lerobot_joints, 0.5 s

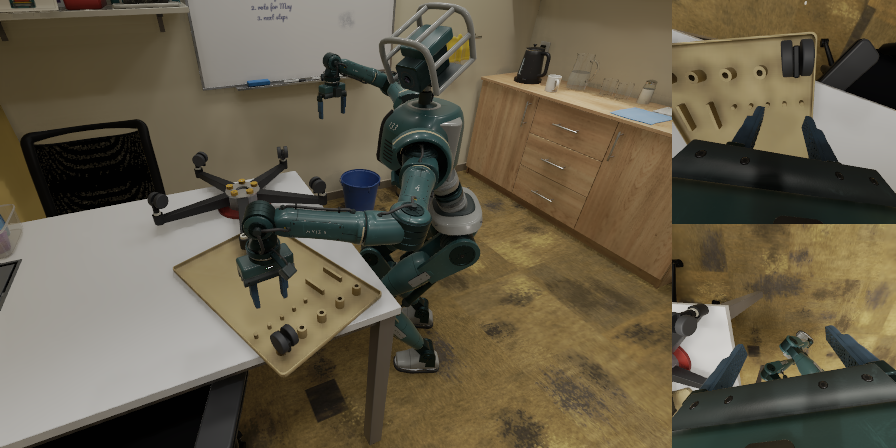R joints 112 79 -87 109 -78 111 -104, 368 -401 232, 1 0 -100, -70 -72 -1, 110. L joints 88 85 -79 75 88 -98 115, 387 606 132, 1 -2 -100, 81 58 0, 54. Torso joints 240. Base. Camera 168 1187 733, 10 -82 -56, -99 -11 -1
{"right_j1.pos": 111.8, "right_j2.pos": 79.5, "right_j3.pos": -86.7, "right_j4.pos": 108.8, "right_j5.pos": -78.0, "right_j6.pos": 111.5, "right_j7.pos": -104.2, "right_grip.pos": 100, "left_j1.pos": 87.5, "left_j2.pos": 85.0, "left_j3.pos": -78.8, "left_j4.pos": 74.9, "left_j5.pos": 88.5, "left_j6.pos": -98.0, "left_j7.pos": 115.2, "left_grip.pos": 49, "t1.pos": 239.8, "forward.pos": 0.0, "left.pos": 0.0, "turn_left.pos": 0.0}

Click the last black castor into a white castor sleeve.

{"right_j1.pos": 111.8, "right_j2.pos": 79.4, "right_j3.pos": -86.7, "right_j4.pos": 108.8, "right_j5.pos": -78.0, "right_j6.pos": 111.5, "right_j7.pos": -104.1, "right_grip.pos": 100, "left_j1.pos": 84.6, "left_j2.pos": 87.7, "left_j3.pos": -79.3, "left_j4.pos": 68.5, "left_j5.pos": 88.6, "left_j6.pos": -94.4, "left_j7.pos": 122.6, "left_grip.pos": 49, "t1.pos": 239.9, "forward.pos": 0.1, "left.pos": -0.1, "turn_left.pos": 0.0}
